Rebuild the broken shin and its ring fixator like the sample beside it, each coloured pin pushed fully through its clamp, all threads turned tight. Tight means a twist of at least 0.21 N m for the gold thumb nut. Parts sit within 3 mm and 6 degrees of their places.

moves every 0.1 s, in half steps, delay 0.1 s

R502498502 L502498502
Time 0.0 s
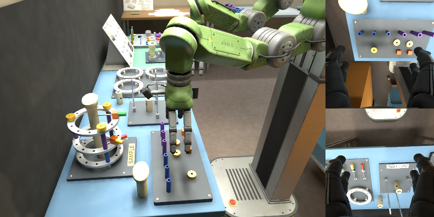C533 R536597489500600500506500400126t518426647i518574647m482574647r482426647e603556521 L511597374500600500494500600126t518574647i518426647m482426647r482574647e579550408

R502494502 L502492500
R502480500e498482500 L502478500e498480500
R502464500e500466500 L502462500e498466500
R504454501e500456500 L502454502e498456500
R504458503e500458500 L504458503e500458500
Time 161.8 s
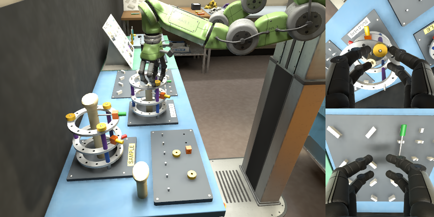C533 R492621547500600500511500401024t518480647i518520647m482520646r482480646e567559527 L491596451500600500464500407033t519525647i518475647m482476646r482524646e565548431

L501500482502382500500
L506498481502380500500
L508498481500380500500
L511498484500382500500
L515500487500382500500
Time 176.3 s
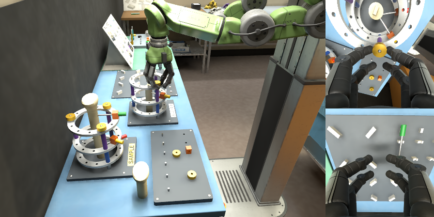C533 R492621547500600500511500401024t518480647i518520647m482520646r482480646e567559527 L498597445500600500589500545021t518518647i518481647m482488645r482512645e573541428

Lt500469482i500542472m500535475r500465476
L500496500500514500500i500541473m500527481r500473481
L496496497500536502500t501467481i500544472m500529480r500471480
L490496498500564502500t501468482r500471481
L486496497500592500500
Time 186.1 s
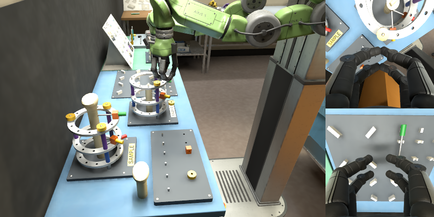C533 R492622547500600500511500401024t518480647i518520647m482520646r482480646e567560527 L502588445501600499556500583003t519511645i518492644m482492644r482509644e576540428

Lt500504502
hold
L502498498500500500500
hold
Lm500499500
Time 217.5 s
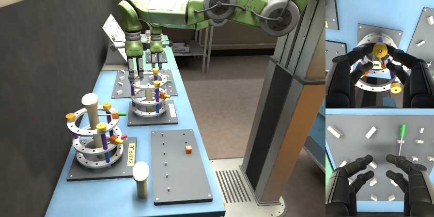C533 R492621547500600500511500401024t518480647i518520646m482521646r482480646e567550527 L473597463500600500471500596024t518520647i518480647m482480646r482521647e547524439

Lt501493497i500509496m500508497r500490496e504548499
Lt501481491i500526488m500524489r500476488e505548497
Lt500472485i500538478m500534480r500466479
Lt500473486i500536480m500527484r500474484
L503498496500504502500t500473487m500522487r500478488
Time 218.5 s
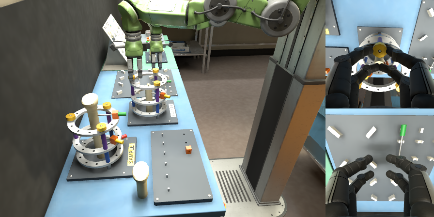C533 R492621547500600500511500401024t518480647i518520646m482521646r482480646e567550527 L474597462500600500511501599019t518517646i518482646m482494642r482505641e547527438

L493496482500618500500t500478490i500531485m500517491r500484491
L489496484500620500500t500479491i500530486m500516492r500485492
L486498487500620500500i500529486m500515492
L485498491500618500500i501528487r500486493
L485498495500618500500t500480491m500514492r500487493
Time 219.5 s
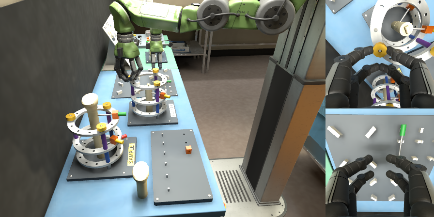C533 R492621547500600500511501401024t518480647i518520646m482521646r482480646e567550527 L466597458500600499580500440020t519518646i518482646m482494642r482505642e541532438

L495498515500620500500i501525489m500511494r500489494
L499498516500620500500t499482493i501525490r500490495
L501498516500618500500i501525490m500511495
L505498517500618500500i501524490
L509498516500620500500t500483493i501524489m500510495
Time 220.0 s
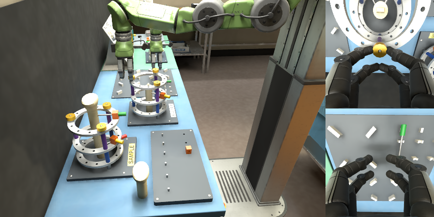C533 R492621547500600500511500401024t518480647i518520646m482521646r482480646e567550527 L464597463500600499486499401020t518518647i518482646m482494642r482505642e539535441

L514498513500620500500t500483493i501523490m500509495r500492496
L516498511500618500500t500484494i501522491m500508496
L519498508500618500500i501521491r500493497
L520498504500618500500t500485494i501521492
L520498500500618500500i501520492m500507497
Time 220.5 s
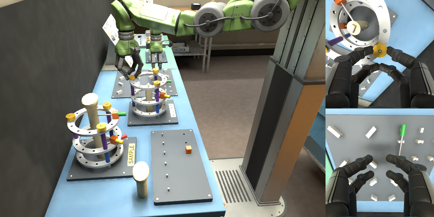C533 R492621547500600500511500401024t518480647i518520646m482521646r482480646e567550527 L467597466499600500407499464020t518518647i518482646m482494642r482505642e542539442

L521498498498618500500i501520492r500494497
L520498494498620500500i501520492
L518500489500616500500t500489496i501515495m500505498r500495498
L514498489500596500500t500496498i500505498m500502499r500498499
L510498492500566500500t500501500i500499500m500499500r500501500
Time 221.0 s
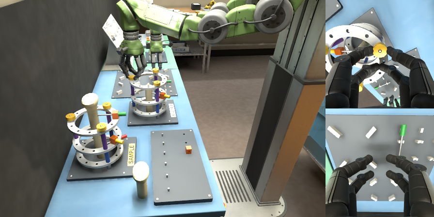C533 R492621547500600500511500401024t518480647i518520646m482521646r482480646e567550527 L472597466499600500422499562021t518518647i518482646m482493643r482506642e545545441

L503498496500514500500t500501500m500499500r500501500
L498498502500464500500t500502500i500498500m500498500r500502500
L493498505500422500500t500502500i500498500m500498500r500502500
L489496506500396500500t500505500i500494500m500492501r500508501
L487494506500384500500t500505500m500488503r500513503
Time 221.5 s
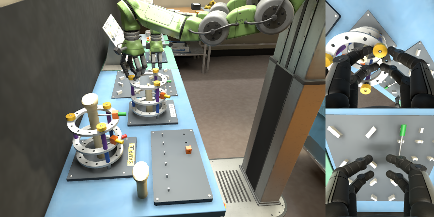C533 R492621547500600500511500401024t518480647i518520646m482521646r482480646e567550527 L471597466500600500411500546027t518522647i518478647m482491643r482508643e544542441

L485494501502380500500t500503500i500497500m500488503r500513503
L484496497502380502500t500500499i500500499m500491503r500510503
L485498491500382502500i500501500
L488496489500382500500t500499500m500497501r500503501
L491498486502382500500m500498500r500502500
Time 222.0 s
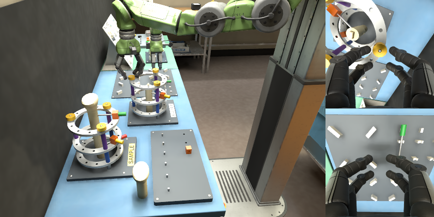C533 R492621547500600500511500401024t518480647i518520646m482521646r482480646e567550527 L467596466500600499416499446033t518525646i518475646m482477647r482523646e540536442

L491498484502380500500
L496498481500382500500r500501500
L498496479500382500500
L504500480500382500500
L508500481500380502500
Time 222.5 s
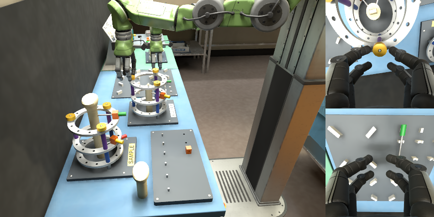C533 R492621547500600500511500401024t518480647i518520646m482521646r482480646e567550527 L465596462500600500507500400033t518525647i518475647m482476647r482524646e539531440

L510498482500382502500
L513498484502382500500
L517498487502382500500
L518498489500382500500
L520498494500382500500
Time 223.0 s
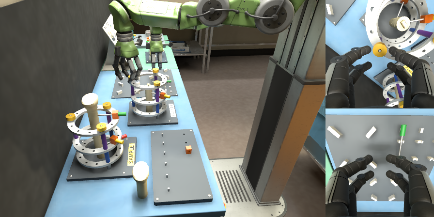C533 R492621547500600500511500401024t518480647i518520646m482521646r482480646e567550527 L467596458499600500590500457033t518525647i518475647m482476647r482524646e543527438

L521498498500380500500
L520500502502380500500
L520498504502382500500
L519500506500382500500
L514500511500382500500
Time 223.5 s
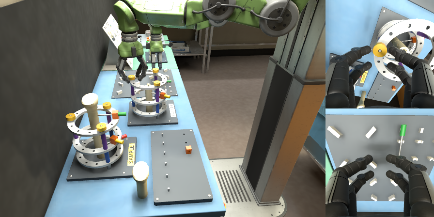C533 R492621547500600500511500401024t518480647i518520646m482521646r482480646e567550527 L472596459500600500582500558033t518525647i518475647m482476647r482524646e546524437

L512502512500382500500
L509502516500382500500
L507502516500384500500t500497500i500503500m500503500r500498500
L504500513502404500500t500495500i500505500m500505500r500496500
L500498508502430500500t500494500i500505500m500505500r500496500
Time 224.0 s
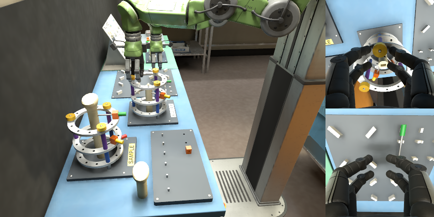C533 R492621547500600500511500401024t518480647i518520646m482521646r482480646e567550527 L474597462500600500492500600030t518523647i518477647m482477647r482523646e547525439

L501498504500462500500t500495500i500505500m500505500r500496500
Lt501500500i500501500m500505500r500496500
Lt500500499r500496500e504548499
Lt500493498i500509497m500507498r500493498
L503498496500504500500t500480492i500526489m500523489r500478490
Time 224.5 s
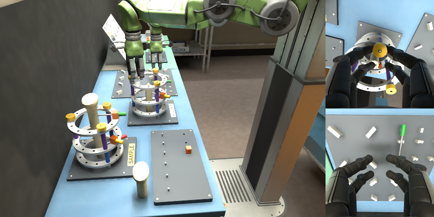C533 R492621547500600500511500401024t518480647i518520646m482521646r482480646e567550527 L473597464500600500469500595026t518521647i518479647m482484647r482517646e547524439

L503498494500522500500t500470485i500539478m500535478r500466479
L504498491500548500500t500469484i500541476m500531480r500469481
L503498484500580502500t500472486i500538479m500522486r500477487
L500498482500604502500t500474488i500536481m500520489r500480489
L498496479500616500500t500475489i500535483m500519490r500481490
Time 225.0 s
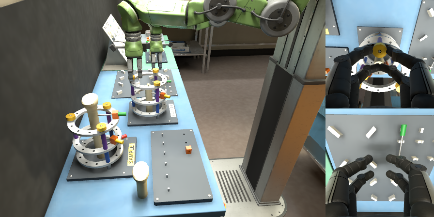C533 R492621547500600500511500401024t518480647i518520646m482521646r482480646e567550527 L473597462499600500511500599020t518518646i518481646m482496641r482506641e548527438

L494498480500618500500t500476489i500533483m500518490r500482490
L489498484500620500500t500477490i500532485m500517491r500483492
L488498488500620500500t500478491i500530486m500515492r500485493
L485498491500618500500t500479491i500529487m500514493r500486493
L485498495500618500500t500480492i500527488m500512494r500487494
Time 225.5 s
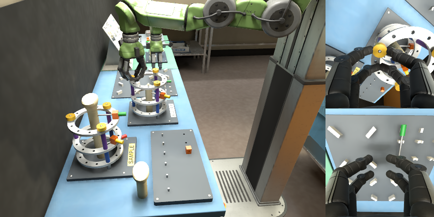C533 R492621547500600500511500401024t518480647i518520646m482521646r482480646e567550527 L471597458500600500592500540021t518518647i518481646m482496642r482506642e545530437

L484498499500618500500t500481492i500526489m500511494r500489494
L484498501500618502500t500482493i500524490m500510495r500490495
L485498505500620502500t500483494m500509496r500491496
L488498510500620500500i500522491m500508496r500492496
L489498512500620500500t500484493
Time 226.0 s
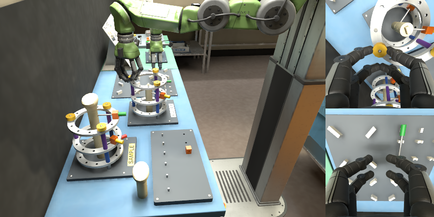C533 R492621547500600500511500401024t518480647i518520646m482521646r482480646e567550527 L466597459500600500579500439021t518518647i518481646m482495642r482506642e541532438

L493498515500618500500t500485494i500521492m500507497r500494497
L497498516500618502500i500519493m500505498r500495498
L501498516500618502500t500486495
L505500517500620500500i500519493r500495498
L509500516500620500500m500504498
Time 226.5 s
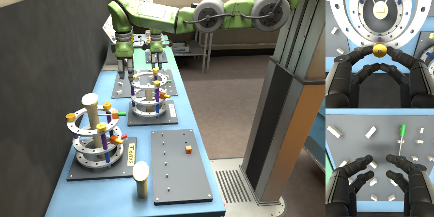C533 R492621547500600500511500401024t518480647i518520646m482521646r482480646e567550527 L465597463499600500486500401022t518518647i518481647m482495643r482507643e539535440

L513500515500618500500t500487495i500518493r500496498
L516500511500618500500
L519500508500618500500i500517494m500504498
L519500506500618500500
L520500502498620500500
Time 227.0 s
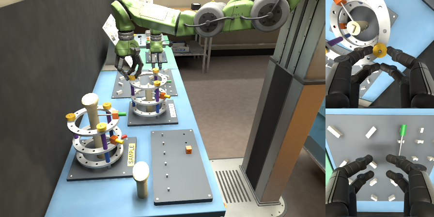C533 R492621547500600500511500401024t518480647i518520646m482521646r482480646e567550527 L467597466499600500407500464022t518518647i518481647m482495643r482507643e541539442

L521500498498620500500
L520500494500618500500
L518500489500614500500t500490497i500514496m500503499r500497499
L514498489500594500500t500497499i500505499m500501500r500499500
L510498492500566500500t500501500i500499500m500499500r500501500
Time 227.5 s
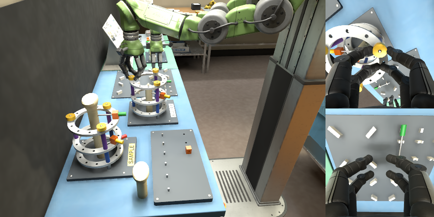C533 R492621547500600500511500401024t518480647i518520646m482521646r482480646e567550527 L472597466499600500421500562022t518519647i518481647m482494643r482507643e545545441

L505500497500514500500t500501500m500499500r500501500
L498500502500464500500t500501500i500498500m500498500r500502500
L493498505500418500500t500502500i500498500m500497500r500503500
L487494506502392500500t500505500i500495500m500491501r500508501
L485494505502380500500t500505499m500487502r500511502
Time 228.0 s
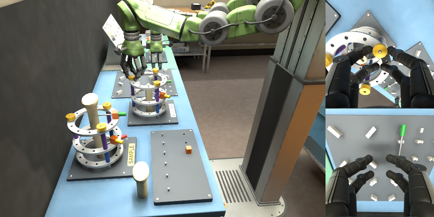C533 R492621547500600500511500401024t518480647i518520646m482521646r482480646e567550527 L471597466500600499410500545028t518522647i518478647m482492643r482510643e544542441

L484494501502378500500t500502500i500498500m500487503r500511503
L485494495500376500500t500500499m500490502r500509502
L485496491500376500500
L488498489500376502500m500497501r500503501
L489498486500378502500
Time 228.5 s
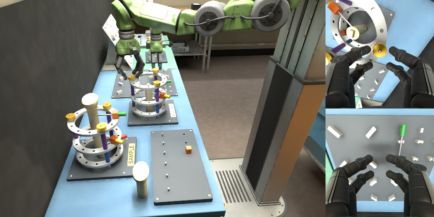C533 R492621547500600500511500401024t518480647i518520646m482521646r482480646e567550527 L466597466500600500419500441034t518525646i518475647m482477646r482523646e540535442

L493498482502378500500
L496498479502376500500
L502500478502376500500
L504498480500378500500
L508498481500378500500
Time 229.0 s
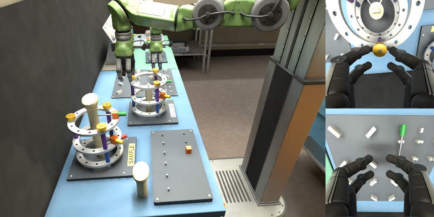C533 R492621547500600500511500401024t518480647i518520646m482521646r482480646e567550527 L465597461500600500516500401034t518525646i518475647m482476647r482524647e539531439

L512498482500378500500
L517500485500376500500
L519498487500376500500
L520500492500378502500
L522500494500378502500
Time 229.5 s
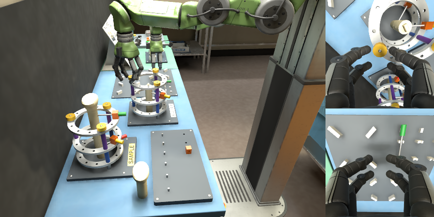C533 R492621547500600500511500401024t518480647i518520646m482521646r482480646e567550527 L468596458500600500595500470034t518525646i518475647m482476647r482524647e543527438

L522502500502376500500
L520502504502380500500t500498500i500504499m500503500r500497500
L515502505500402500500t500492500i500510499m500509500r500491500
L511500504500428500500t500489500i500513499m500512500r500488500
L508498502500460500500t500489500i500511500m500511500r500489500
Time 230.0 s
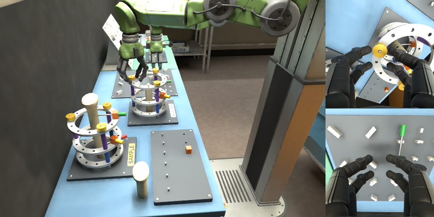C533 R492621547500600500511500401024t518480647i518520646m482521646r482480646e567550527 L472597459499600499578501562025t518521647i518480647m482480647r482520647e546525437

Lt500490496i500516494m500514494r500486494
L502500498t500478488i500533481m500527483r500473483
Lt501470481i500544470m500534474r500466474
L502498498502504500500m500528479r500472479
Re498498500 L501498496502522500500t500467482i500545471m500531479r500469479e498520498
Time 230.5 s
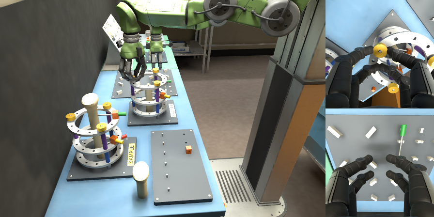C533 R492621547500600500511500401024t518480647i518520646m482521646r482480646e567550527 L472597459500600499571501571020t518518646i518483646m482495641r482505641e546525437

L495496495500546500500
L491496494500576500500
L487496493500600500500
L485496495500612500500
L484496497500612500500
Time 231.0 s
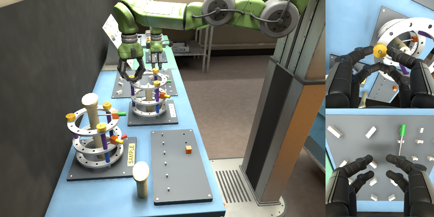C533 R492621547500600500511500401024t518480647i518520646m482521646r482480646e567550527 L470597458500600500598500519019t518518646i518483646m482495642r482505642e544529437

L485496501500612500500
L487496506500612500500
L488496508500614500500
L490496510500614500500
L493496513500612500500
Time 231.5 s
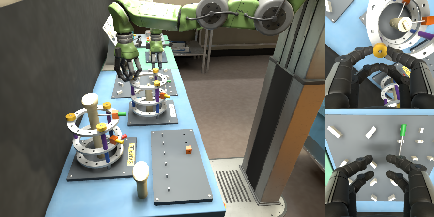C533 R492621547500600500511500401024t518480647i518520646m482521646r482480646e567550527 L466598459500600499568500427019t518518646i518482646m482495642r482505642e540531439

L497496514500612500500
L499496514500614500500
L503496515500614500500
L508496514500614500500
L509496514500614500500
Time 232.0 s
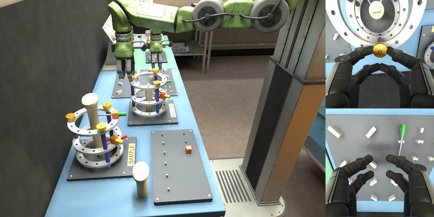C533 R492621547500600500511500401024t518480647i518520646m482521646r482480646e567550527 L465597463500600500475500403020t518518646i518482646m482495642r482505642e539534441

L512496511500614500500
L515496509500612500500
L517496505498614500500
L518496503498614500500
L518496500500614500500
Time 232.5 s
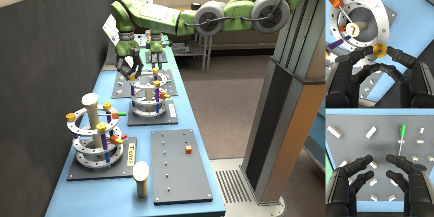C533 R492621547500600500511500401024t518480647i518520646m482521646r482480646e567550527 L468598466500600500405500469020t519518646i518482646m482495642r482505642e542539442

L519496496500610500500
L516496493500592500500
L513496496500568500500
L509496504500538500500
L509496508500516502500
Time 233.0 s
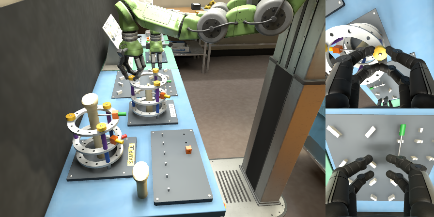C533 R492621546500600501511501401024t518480647i518520646m482521646r482480646e567550527 L470598465500600500411500545017t520517646i518484646m482495642r482505642e544542441

hold
hold
Lt498476488i501535480m500524485r500476485
L507494507t499491497i500513495m500509496r500491496
Lt500501500i500500501m500500501r500500501
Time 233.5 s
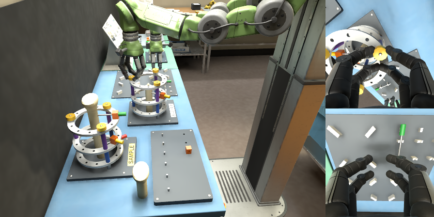C533 R492621546500600501511501401024t518480647i518520646m482521646r482480646e567550527 L471597465499600499412500547018t520518646i518483647m482495642r482505642e544543441

Lt500501500i500499500m500499500r500501500
Lt500501499i500499499m500499499r500501499
Lt500501499i500499499m500499499r500501499
Lt499505500i500495499m500492501r500508501
L500500498t499507501i500494500m500487503r500513503
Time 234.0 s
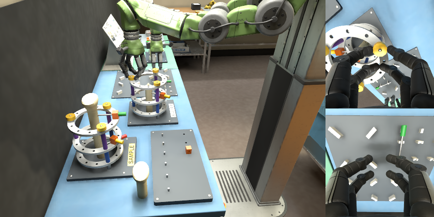C533 R493621547500600500511500401024t518480647i518520646m482521646r482480646e567550527 L471597466499600500412499548026t520521646i518479647m482491643r482509643e545543441

L501494496t499505501m500486504r500514504
L503476496t499501501i500498500m500489503r500511503
L504464499500488500500t499501500i500498500m500491501r500509501
L506466501500458500500
L508474502502430500500m500496500r500504500
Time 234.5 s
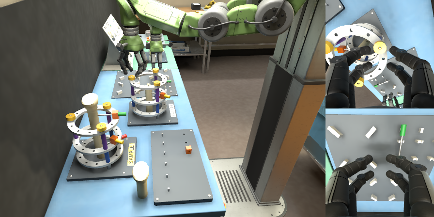C533 R492621547500600500511500401024t518480647i518520646m482521646r482480646e567550527 L471592466499600499407499537037t519526647i518474647m482475646r482525646e544540441

L510478500502416500500
L514482501500412498500
L516484503500412498500
L517486505500412500500
L519488506500412500500
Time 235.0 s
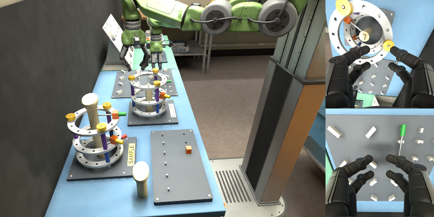C533 R492621547500600500511500401024t518480647i518520646m482521646r482480646e567550527 L474587467499600500408499462038t518527647i518473647m482473646r482527646e547535441

L521490506500410500500
L521490506502410500500
L519492506502410500500
L519492506500412500500
L521494506500412500500
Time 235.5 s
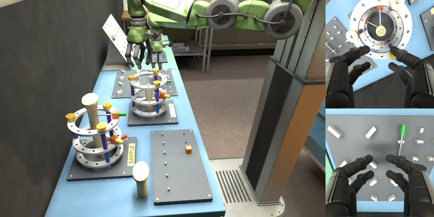C533 R492621547500600500511500401024t518480647i518520646m482521646r482480646e567550527 L479585469499600500463499407038t518527647i518473647m482473646r482527646e551531441

L521494508502412500500
L521494506502410500500
L521494506500410498500e510492502
L521494506500412498500e508500502
L521496506500412500500e510502500
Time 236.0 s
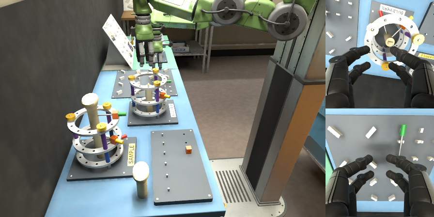C533 R492621547500600500511500401024t518480647i518520646m482521646r482480646e567550527 L484584472500600500541500409038t518527647i518473647m482473646r482527646e555529441

L521496506502410500500e512502500
L521496506502410500500e512502500
L521496506500412500500e512498500
L521496506500412500500e510502502
Re498502500 L521498506500410500500e512500500
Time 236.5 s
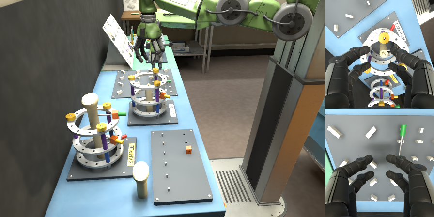C533 R492621547500600500511500401024t518480647i518520646m482521646r482480646e567549527 L488583474499600500594500465038t518527647i518473647m482473646r482527646e558529441

L521498506502410500500e512506500
L521496508502412500500e510506500
L523500507500412500500e510508500
L521500506500410500500e510506502
L521504506500410500500e510506500
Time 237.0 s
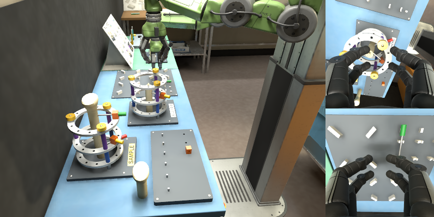C533 R492621547500600500511500401024t518480647i518520646m482521646r482480646e567550527 L493583476499600499590501543038t518527647i518473647m482473646r482527646e562531441

L519504506502412500500e510506500
L519508506502412500500e510504500
Re498498500 L517510505500412500500e508512500
L514514503500412500500e506510501
L508518500500424500500e504506499
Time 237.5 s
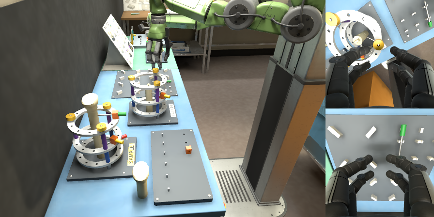C533 R492621547500600500511500401024t518480647i518520646m482521646r482480646e567550527 L497586478500600499533501594038t518527647i518473647m482473646r482527646e565533441

L504522499502452500500
L504522499500476500500
hold
hold
L502498498
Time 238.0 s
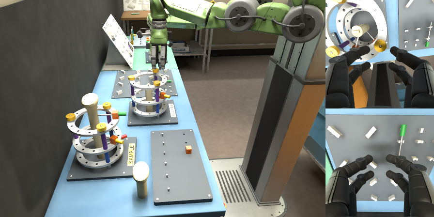C533 R492621547500600500511500401024t518480647i518520646m482521646r482480646e567549527 L498590478500600499510501599038t518527647i518473647m482473646r482527646e565534441

hold
Re496488501 L502504498502500500500
L502514498
L502522498
L502528498
L502522498t500496500i500505500m500504500r500496500
